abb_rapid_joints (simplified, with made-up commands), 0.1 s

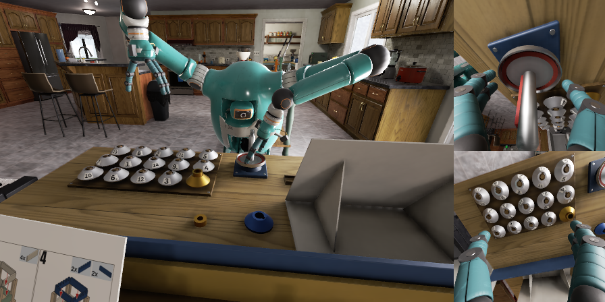R joints 151 72 -104 89 -56 98 134, 492 -231 308, 0 0 -100, 0 100 0, 126, tips 0 -75 146, 12 74 147, -12 74 147. L joints 126 80 -108 131 -70 47 58, 371 124 65, -6 -38 -92, 99 -13 -1, 108, tips 0 63 145, 12 -62 147, -12 -61 147. Torso joints 414. Base. Camera 1119 260 423, -86 -28 -42, -31 95 0
T_ROB_R: MoveAbsJ [150.9,72.4,-104.4,89.1,-55.9,97.6,133.9], v10, fine, tool0;
T_ROB_R: g_MoveTo 126.1;
T_ROB_R: Set_thumb [0.0,-74.9,145.6];
T_ROB_R: Set_index [11.5,73.6,146.7];
T_ROB_R: Set_middle [-11.5,73.6,146.7];
T_ROB_L: MoveAbsJ [126.0,79.8,-108.2,131.4,-70.5,46.5,57.6], v10, fine, tool0;
T_ROB_L: g_MoveTo 108.1;
T_ROB_L: Set_thumb [0.0,63.5,145.3];
T_ROB_L: Set_index [11.5,-61.9,146.5];
T_ROB_L: Set_middle [-11.5,-61.5,146.8];
Set_torso [414.2];
Set_base [0.0,0.0,0.0];

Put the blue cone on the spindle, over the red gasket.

T_ROB_R: MoveAbsJ [150.9,72.4,-104.4,89.2,-55.9,97.6,134.0], v10, fine, tool0;
T_ROB_L: MoveAbsJ [128.5,81.4,-106.1,131.7,-67.3,50.0,57.3], v150, fine, tool0;
T_ROB_L: g_MoveTo 108.4;
T_ROB_L: Set_thumb [0.0,64.1,145.4];
T_ROB_L: Set_index [11.5,-62.3,146.5];
T_ROB_L: Set_middle [-11.5,-61.9,146.8];
